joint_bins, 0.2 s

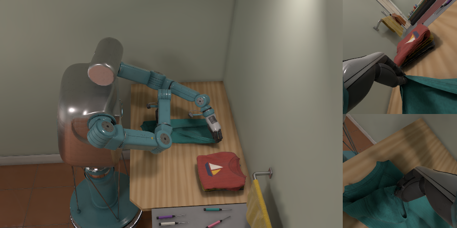R joints 65 -7 -75 85 -124 95 173, 362 95 802, -3 -47 -88, -4 88 -47, 0, tips 16 42 123, 22 56 125, 4 54 123. L joints 73 4 -65 49 87 -40 -49, 645 -72 828, 21 -24 -95, -30 90 -30, 0, tips 16 -36 126, 21 -51 126, 5 -50 126. Torso joints 244. Base. Camera 221 -1229 2220, 11 70 -71, 99 -14 2

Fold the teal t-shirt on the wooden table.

128 128 128 128 128 128 128 1 128 128 128 128 128 128 128 128 128 125 137 134 138 133 126 125 0 128 128 128 128 128 128 128 128 128 128 128 128 128
